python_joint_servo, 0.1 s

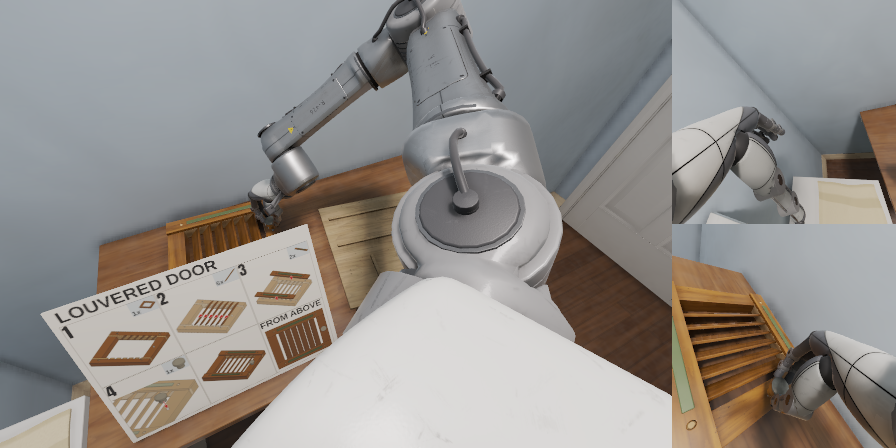R joints 75 79 -107 108 -143 32 -99, 555 -384 82, 0 0 -100, 100 1 0, 23, tips 15 29 134, 27 67 136, 7 68 135, -11 46 60. L joints 82 79 -38 119 86 -98 58, 582 304 578, 0 0 -100, -100 0 0, 104, tips 9 10 133, 25 -112 135, 6 -113 135, -11 -113 131. Torso joints 874. Base. Head -54 50. Camera 101 -63 689, 38 -52 -77, -81 -59 0
right.servo_j([1.306, 1.387, -1.862, 1.884, -2.503, 0.566, -1.727])
right.gripper.move(0.023)
right.move_thumb(0.015, 0.029, 0.134)
right.move_index(0.027, 0.067, 0.136)
right.move_middle(0.007, 0.068, 0.135)
right.move_ring(-0.011, 0.046, 0.060)
left.servo_j([1.439, 1.378, -0.659, 2.071, 1.505, -1.709, 1.013])
left.gripper.move(0.104)
left.move_thumb(0.009, 0.010, 0.133)
left.move_index(0.025, -0.112, 0.135)
left.move_middle(0.006, -0.113, 0.135)
left.move_ring(-0.011, -0.113, 0.131)
torso.move(0.874)
base.move(0.000, 0.000, 0.000)
head.move(-0.941, 0.870)

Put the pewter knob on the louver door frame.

right.servo_j([1.296, 1.381, -1.858, 1.876, -2.513, 0.564, -1.721])
right.gripper.move(0.008)
right.move_thumb(0.016, 0.045, 0.130)
right.move_index(0.024, 0.056, 0.132)
right.move_middle(0.006, 0.062, 0.133)
right.move_ring(-0.011, 0.045, 0.061)
head.move(-0.939, 0.869)
